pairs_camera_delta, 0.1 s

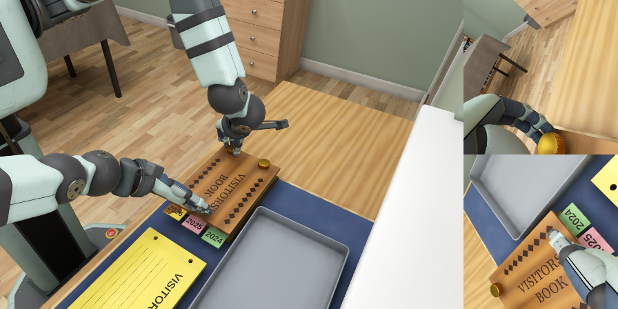R -55 34 623, 69 -46 55, 22 86 45, 25, tips 47 87 62, 22 121 81, 4 129 86, -15 121 82. L 2 -15 787, -1 73 68, 37 63 -68, 24, tips 12 -22 104, 20 -59 106, 5 -59 106, -9 -36 47. Base. Camera 595, 1 -73 -68

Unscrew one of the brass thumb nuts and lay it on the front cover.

R: position x=-1 y=+3 z=+2 rotation rx=+0.3 ry=-0.3 rz=+0.2 grip=+3 thumb thumb_x=+0 thumb_y=+0 thumb_z=+0 index index_x=+0 index_y=+1 index_z=-1 middle middle_x=-4 middle_y=+5 middle_z=-7 ring ring_x=+0 ring_y=+0 ring_z=+0 | L: position x=-2 y=-1 z=+0 rotation rx=-0.1 ry=+20.4 rz=+19.1 grip=+1 thumb thumb_x=+0 thumb_y=+1 thumb_z=+0 index index_x=+0 index_y=-1 index_z=+0 middle middle_x=+0 middle_y=+1 middle_z=+0 ring ring_x=+0 ring_y=+0 ring_z=+0
